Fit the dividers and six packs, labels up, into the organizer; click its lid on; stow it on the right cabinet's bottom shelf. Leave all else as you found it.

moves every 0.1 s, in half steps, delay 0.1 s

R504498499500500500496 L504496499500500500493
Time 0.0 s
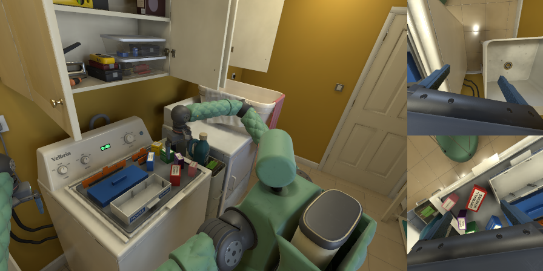C529 R482649464500600500423500437110e575610548 L359660367500600500423500437110e421659271

R511502503 L507498508500504500500
R521508508500500500488 L510498524500508500478
R541520516 L515500548500516500500
R560532523500500500489 L523500570500526500481
R574540528 L528502586500532500500
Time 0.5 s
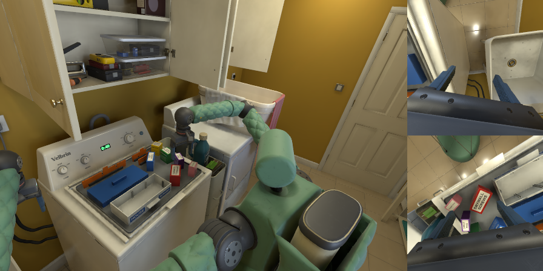C529 R490653467500600500423500437084e582614552 L362662376500600500416500446068e419652274

R581544530e567534531 L529502589501536502482
R584546532e575534530 L527504588501536502500
R581546530500500500500e576538528 L525504584502536499481
R576542528e571538523 L525506582502536499500
R564536523e561534518 L525504582500536500491
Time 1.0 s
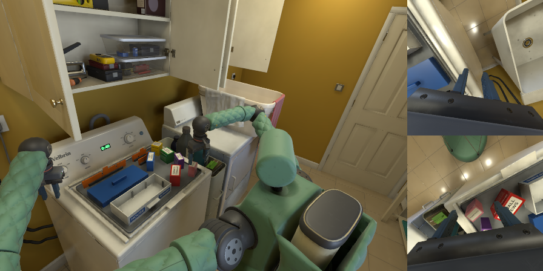C529 R510666476500600500423500437084e604622560 L368663400500600500403500477031e414634284

R548526518 L525502582500534500500
R533516512 L524504581502532499500e480444568
R521508506 L526504588502530499500e479444576
L528504594500530500500e478442587
L531504601501532502500
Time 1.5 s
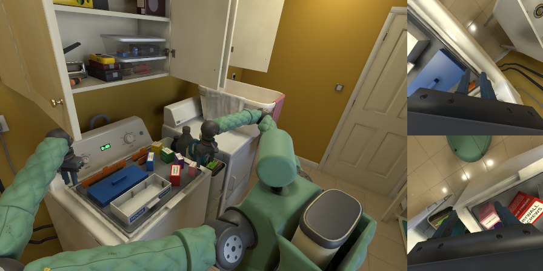C529 R518671479500600500423500437084e612626561 L375665424500600499400500507022e409618302

L531504601503532501500
L531504601502532499500
L530504600500534500500
L529504596501536502500e485474602
L529504596503536501500
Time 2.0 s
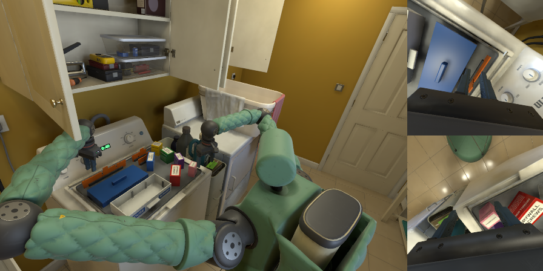C529 R518671479500600500423500437084e612626561 L382668451500600499407500538022e406606326

L526508586502532499500
R504498499 L521510571500528500500
L517514547502520499500
L512518525
L504514507
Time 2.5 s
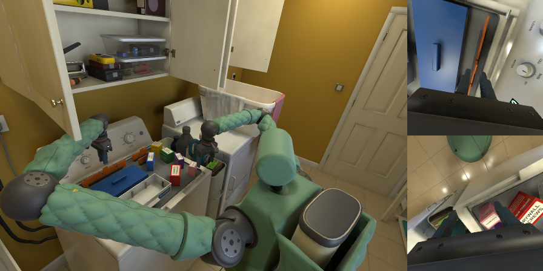C529 R518671479500600500423500437084e612625561 L386672467500600500418500557022e404603342

hold
hold
L504496499
hold
hold
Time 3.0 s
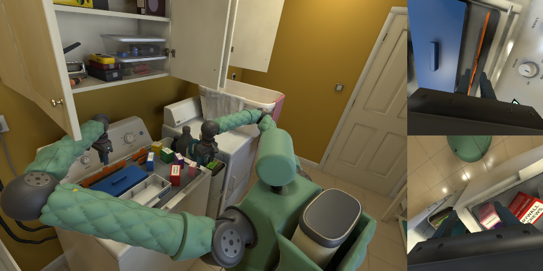C529 R518671479500600500423500437084e612625561 L386673467500600500417500557022e404603342

hold
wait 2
R504496499 L504494499
R506494500 L506492498
hold
hold
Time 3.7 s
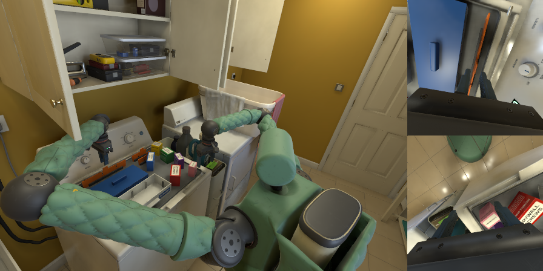C529 R518670479500600500423500437084e612625561 L387673467500600500417500556022e404603342

hold
L503508501
L503520503
L503530501
L503536501
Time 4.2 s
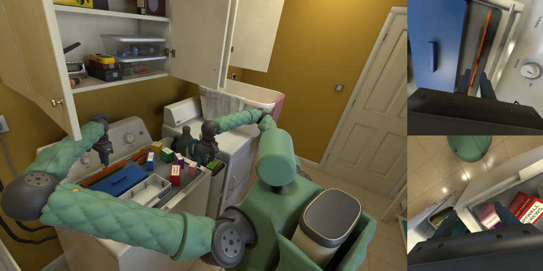C529 R518670479500600500423500437084e612625561 L387677468500600500417500556022e404604342

L502540499
L502538499
L504530499e500498525
L504520499e504486526
R504498499
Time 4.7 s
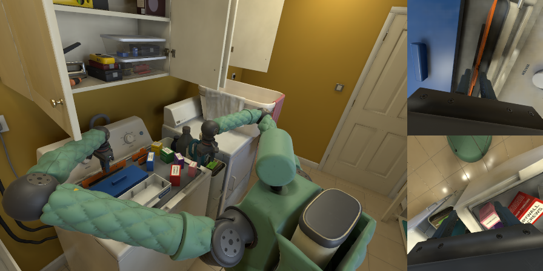C529 R518670479500600500423500437084e612625561 L386687468500600500417500556022e404604344

L504498499
hold
L502498499498500501478
hold
hold
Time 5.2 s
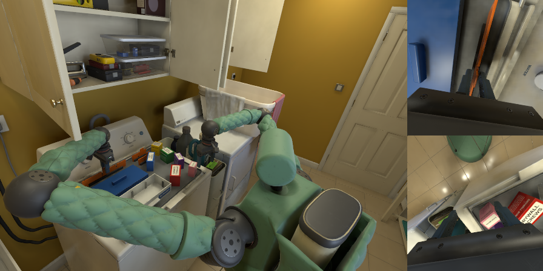C529 R518670479500600500423500437084e612625561 L386687468500600500417500556004e404604345

hold
L504486499
L504470499
L504448499
L504426499
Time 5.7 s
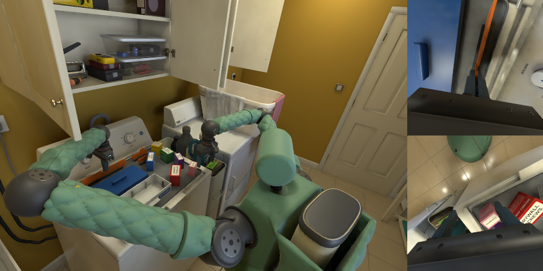C529 R518670479500600500423500437084e612625561 L386682468500600499417500557003e405602344

L504416499
L508418498
L520432489
L540458474e503496484
L562482459e502504468
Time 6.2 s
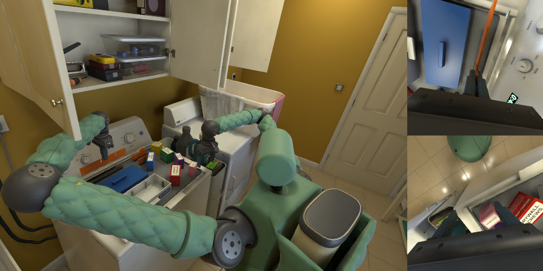C529 R518670479500600500423500437084e612625561 L391664465500600500417500556003e408596339

L581494446e502508455
L592496441500500500500
L595498437
L594498440
L596500439e505512456
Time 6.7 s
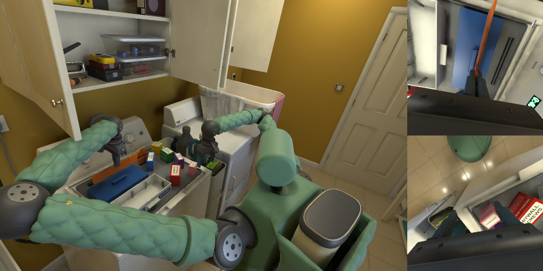C529 R518670478500600500423500437084e612625561 L413664450499600500417499556003e410598324

L597500437e503518457
L595500437
L593498438
L592498441
L581504451e503512476
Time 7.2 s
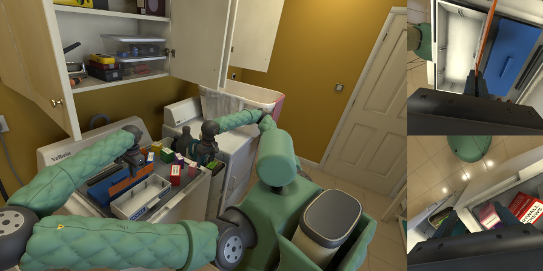C529 R518670478500600500423500437084e612626561 L437665434499600500417499557003e413601310

L567514459e499514484
L542522474e496512495
L523526486e493510504
L508520498
hold
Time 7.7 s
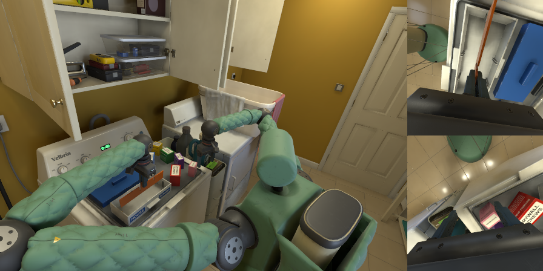C529 R518670479500600500423500437084e612626561 L447671427500600500417500556003e412604307

L504498499
hold
hold
hold
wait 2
L504504501
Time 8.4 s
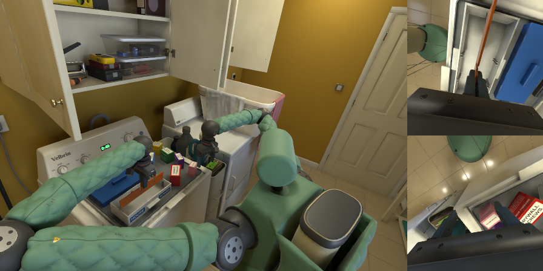C529 R518670479500600500423500437084e612626561 L447671427500600500417500556003e412605307

L505510503
L504514501
L503514501
L502514499
L502512499
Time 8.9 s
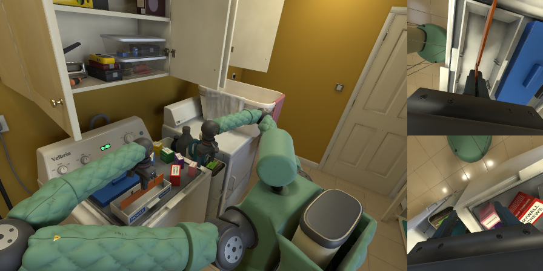C529 R518670479500600500423500437084e612626561 L447674428500600500418500557003e412605308

hold
hold
hold
L504508499
L504522499
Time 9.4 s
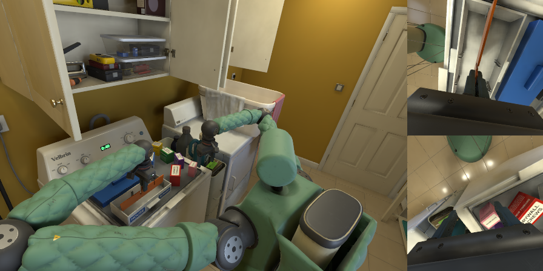C529 R518670479500600500423500437084e612626561 L447677428500600500417500556003e411606308

L502532499
L503534501
L504530499
L504522499e492512513
L504510499
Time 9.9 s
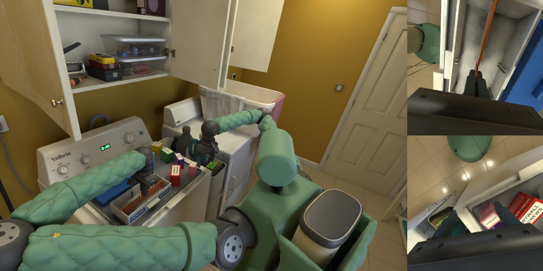C529 R518670479500600500423500437084e612626561 L447685428500600500417500556003e410608310

hold
hold
hold
R489494504500506500495 L503498501500500500517
R471490507500512500482 L503494501
R444490514500522500500 L502482499
